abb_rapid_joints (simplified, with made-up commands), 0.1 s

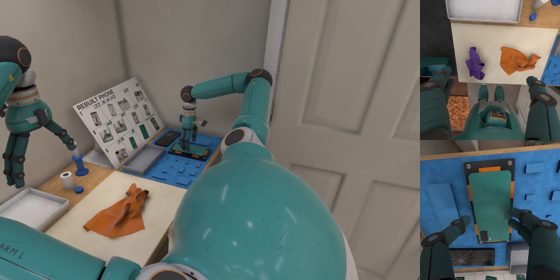R joints 84 116 -78 100 108 -70 -86, 388 -553 49, 0 1 -100, 2 100 1, 67, tips 0 -44 146, 12 40 147, -12 40 147. L joints 132 44 -60 80 -71 115 -17, 480 45 314, 0 0 -100, 0 -100 0, 126, tips 0 75 145, 12 -74 147, -12 -74 147. Torso joints 399. Base. Camera -37 379 664, 29 -81 -50, -94 -34 2
T_ROB_R: MoveAbsJ [83.5,116.1,-77.8,100.3,108.4,-70.3,-85.7], v10, fine, tool0;
T_ROB_R: g_MoveTo 67.1;
T_ROB_R: Set_thumb [0.0,-43.7,145.6];
T_ROB_R: Set_index [11.5,40.4,146.9];
T_ROB_R: Set_middle [-11.5,40.5,147.0];
T_ROB_L: MoveAbsJ [131.5,44.4,-59.7,80.4,-71.2,114.8,-17.5], v10, fine, tool0;
T_ROB_L: g_MoveTo 126.1;
T_ROB_L: Set_thumb [0.0,75.1,145.4];
T_ROB_L: Set_index [11.5,-74.0,146.6];
T_ROB_L: Set_middle [-11.5,-74.0,146.5];
Set_torso [399.4];
Set_base [0.0,0.0,0.0];

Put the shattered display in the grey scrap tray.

T_ROB_R: MoveAbsJ [83.5,113.2,-76.7,95.7,108.4,-72.0,-78.0], v200, fine, tool0;
T_ROB_R: g_MoveTo 59.0;
T_ROB_R: Set_thumb [0.0,-39.2,145.8];
T_ROB_R: Set_index [11.5,37.8,147.0];
T_ROB_R: Set_middle [-11.5,37.9,147.2];
T_ROB_L: MoveAbsJ [131.4,44.4,-59.8,80.3,-71.3,114.7,-17.5], v10, fine, tool0;
Set_base [0.0,0.1,0.0];
